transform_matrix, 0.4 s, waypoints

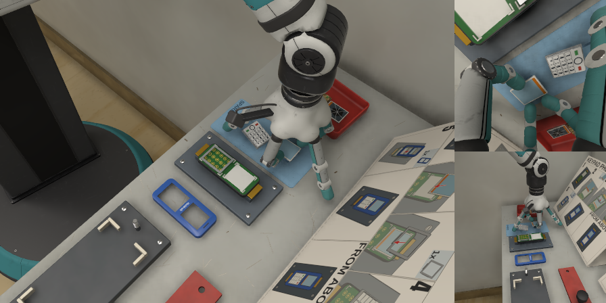R 566 360 20, 0 0 -100, -26 97 0, 33, tips 0 -25 133, 104 -34 137, 14 20 133, -14 20 133, -103 -33 138. Camera 821 29 658, -41 32 -85, 59 81 2
matrix: -0.966 -0.259 0.000 0.566 -0.259 0.966 0.000 0.360 0.000 0.000 -1.000 0.020; gripper: 0.033; thumb: 0.000 -0.025 0.133; index: 0.104 -0.034 0.137; middle: 0.014 0.020 0.133; ring: -0.014 0.020 0.133; little: -0.103 -0.033 0.138

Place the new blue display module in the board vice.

matrix: -0.966 -0.258 0.001 0.566 -0.258 0.966 -0.004 0.359 0.000 -0.004 -1.000 0.026; gripper: 0.018; thumb: 0.000 -0.022 0.131; index: 0.102 -0.033 0.138; middle: 0.014 0.017 0.132; ring: -0.014 0.017 0.131; little: -0.107 -0.034 0.134
